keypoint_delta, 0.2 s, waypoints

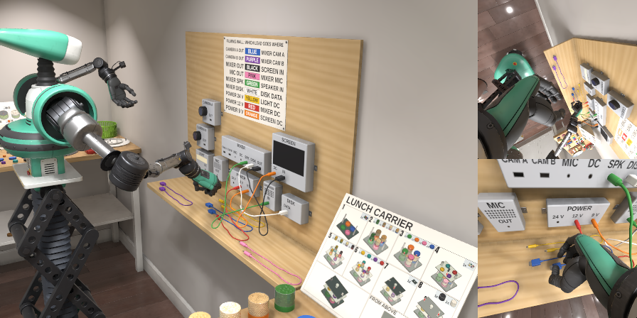R -123 647 1784, -10 86 50, 99 8 7, 9, tips 18 30 106, 18 64 108, 7 43 74, -10 40 66, -22 39 59. L -461 329 2111, 78 21 -59, 5 -96 -27, 20, tips 15 -29 124, 21 -64 125, 4 -65 125, -12 -65 122, -28 -67 109. Base. Camera 737, 0 28 96, 100 -1 0

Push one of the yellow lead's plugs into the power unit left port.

R525525514496499497486497503t500500500i500500500m500500500r500500499l500500499 L500500500501496499501505501t500500500i500500500m500500500r500500500l500500500 B500500500
